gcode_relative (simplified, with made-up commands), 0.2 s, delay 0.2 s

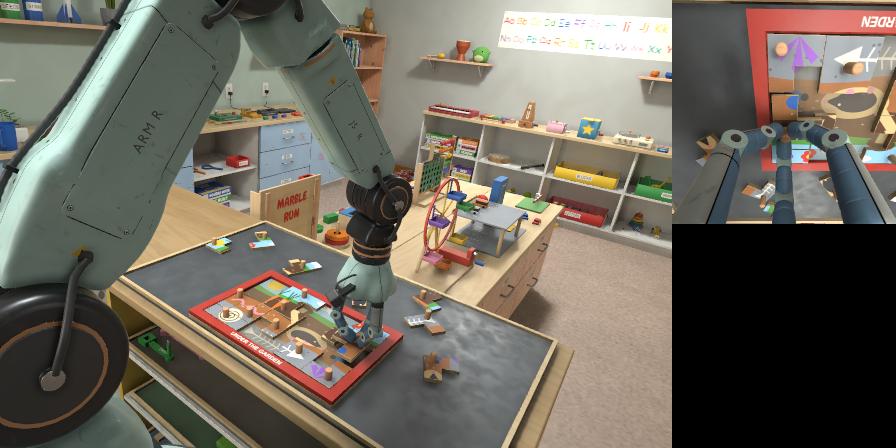R -84 -440 56, 1 0 -100, 87 -49 1, 6, tips 0 -9 146, 11 6 146, -10 6 145. Base. Camera -388 97 511, 53 -76 -39, -80 -60 8

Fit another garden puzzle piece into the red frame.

G91 G1 X-0.6 Y0.3 Z-0.3 A0.0 B0.0 C0.0 S0.0
